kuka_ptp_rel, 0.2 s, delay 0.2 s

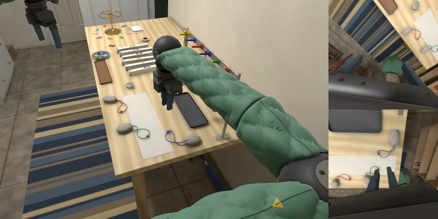R joints 102 41 -97 107 -81 89 -93, 735 -132 183, 0 -1 -100, -36 -93 1, 22. L joints 115 67 -95 114 106 -102 49, 642 382 318, 0 0 -100, 0 -100 0, 110. Torso joints 559. Camera 246 -478 688, 60 44 -66, 59 -81 0

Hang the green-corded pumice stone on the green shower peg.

R: PTP_REL {A1 -2.42, A2 -1.59, A3 -1.43, A4 1.32, A5 -2.66, A6 -2.83, A7 -1.42}
